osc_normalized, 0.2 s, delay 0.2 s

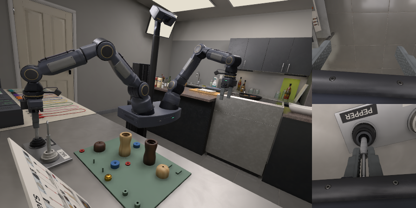R 34 -745 977, -1 -1 -100, 100 -4 0, 12. L 483 167 1139, 0 0 -100, 0 100 0, 110. Base. Camera 837 -842 1291, -67 70 -25, 70 70 11

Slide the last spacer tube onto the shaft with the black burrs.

[-0.002, -0.002, -0.007, 0.000, 0.000, 0.000, 0.53, 0.000, 0.000, 0.000, 0.000, 0.000, 0.000, -1.00, 0.000, 0.000, 0.000]
